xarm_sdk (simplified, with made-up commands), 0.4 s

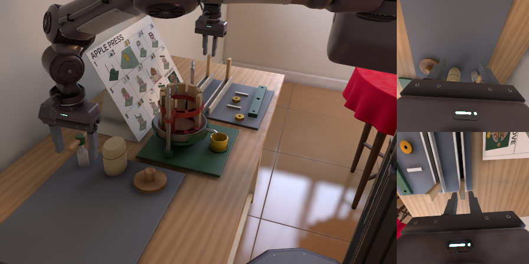R 584 -457 136, 0 0 -100, 100 6 0, 24. L 602 300 154, 0 0 -100, 99 17 0, 74. Base. Camera 99 827 663, 31 -78 -55, -92 -40 5
right.set_servo_cartesian([583.9, -456.7, 135.9, -179.7, -0.2, 93.4])
right.set_gripper_position(187)
left.set_servo_cartesian([601.6, 299.6, 153.7, 179.8, 0.0, 99.6])
left.set_gripper_position(569)
base.move(0.0, 0.0, 0.0)

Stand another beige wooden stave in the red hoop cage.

right.set_servo_cartesian([582.7, -457.1, 115.6, -179.8, -0.2, 93.4])
left.set_servo_cartesian([601.5, 299.5, 153.7, 179.8, 0.0, 99.6])
